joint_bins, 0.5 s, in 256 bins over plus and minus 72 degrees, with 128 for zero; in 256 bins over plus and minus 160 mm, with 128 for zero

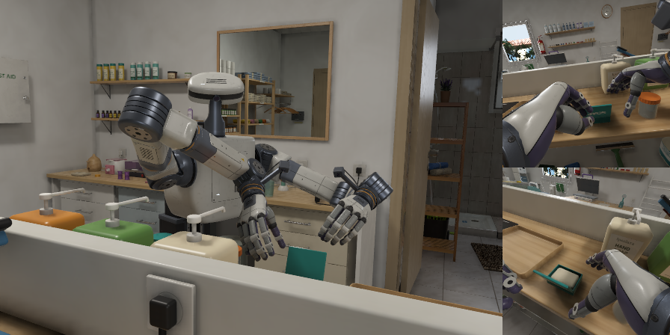R joints -53 143 51 135 59 -93 170, 503 -208 88, 52 10 -85, 40 -91 13, 96, tips 15 -9 124, 21 102 125, 4 104 125, -12 104 122, -28 103 103. L joints 67 20 -58 80 110 -51 -13, 566 -98 110, -30 -62 -73, -49 75 -44, 5, tips 15 -37 124, 21 -57 125, 4 -57 125, -12 -58 122, -28 -59 110. Torso joints 624. Base. Camera 1082 -895 390, -69 72 -13, 72 69 2

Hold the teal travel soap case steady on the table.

114 124 126 121 113 130 127 226 128 131 128 128 125 128 128 125 128 128 125 128 128 125 129 128 128 128 128 128 128 128 14 128 128 128 128 128 128 128 128 128 128 128 128 128 128 128 127 128 128 128
